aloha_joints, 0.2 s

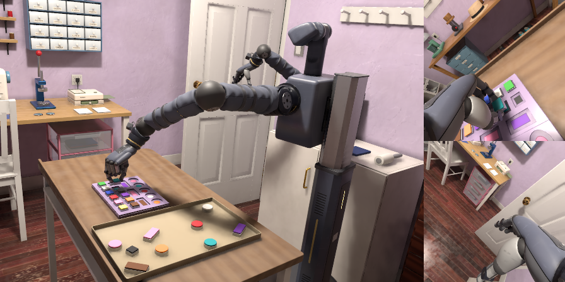R joints 84 44 -55 111 -117 102 -124, 541 -184 313, 0 0 -100, 100 0 0, 96, tips 15 -12 123, 21 106 124, 4 106 125, -13 107 122, -28 104 102. L joints -14 99 -17 89 57 -56 98, 403 689 54, 0 0 -100, -21 -98 0, 11, tips 16 -29 124, 16 -65 125, 7 -45 62, -11 -43 56, -22 -42 51. Torso joints 663. Camera -648 1389 616, 63 -72 -30, -73 -67 8
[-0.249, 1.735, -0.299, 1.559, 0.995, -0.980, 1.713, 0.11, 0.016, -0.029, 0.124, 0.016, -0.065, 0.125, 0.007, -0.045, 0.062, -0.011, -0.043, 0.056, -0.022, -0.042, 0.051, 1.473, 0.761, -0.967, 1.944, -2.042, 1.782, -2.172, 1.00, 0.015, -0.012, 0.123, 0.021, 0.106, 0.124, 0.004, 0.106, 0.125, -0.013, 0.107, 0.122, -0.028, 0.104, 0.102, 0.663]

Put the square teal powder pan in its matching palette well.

[-0.260, 1.715, -0.281, 1.554, 0.976, -0.987, 1.712, 0.00, 0.016, -0.039, 0.122, 0.016, -0.055, 0.123, 0.007, -0.045, 0.062, -0.010, -0.043, 0.056, -0.022, -0.042, 0.051, 1.473, 0.762, -0.967, 1.944, -2.042, 1.782, -2.172, 1.00, 0.015, -0.012, 0.123, 0.021, 0.106, 0.124, 0.004, 0.106, 0.125, -0.013, 0.107, 0.122, -0.028, 0.104, 0.102, 0.663]
